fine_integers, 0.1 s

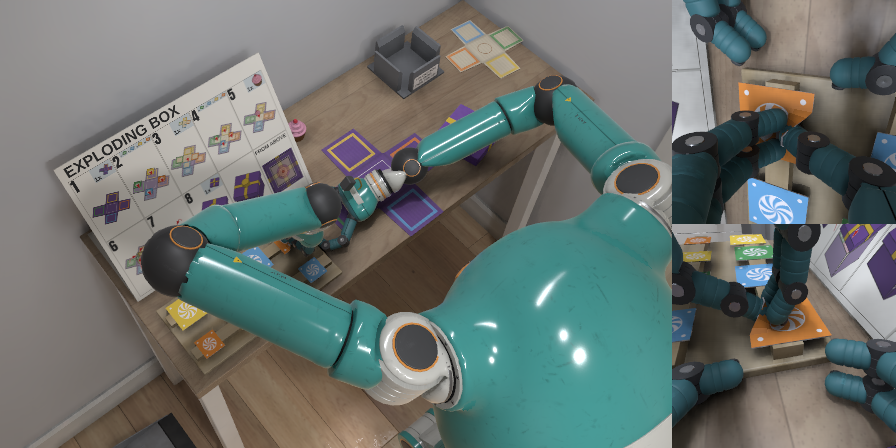R 484 136 796, 14 93 -34, 99 -12 7, 50, tips 0 -34 131, 12 33 132, -12 33 132. L 474 179 818, 38 5 -92, -92 -8 -38, 0, tips 0 6 145, 12 -6 146, -12 -6 146. Base. Camera -162 503 2021, 43 -29 -85, -56 -83 0
48409,13591,79621,-15492,-14319,-11566,5009,0,-3410,13091,1152,3284,13200,-1152,3335,13198,47416,17856,81781,-20827,19031,-3640,0,0,556,14488,1152,-613,14601,-1151,-573,14557,0,0,0

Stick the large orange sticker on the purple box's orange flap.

48351,13500,78612,-15512,-14493,-11631,5280,0,-3648,13270,1152,3290,13192,-1152,3342,13190,47479,17787,82240,-20798,19015,-3699,0,0,-2259,12615,1151,1497,13394,-1151,1448,13418,-6,2,1
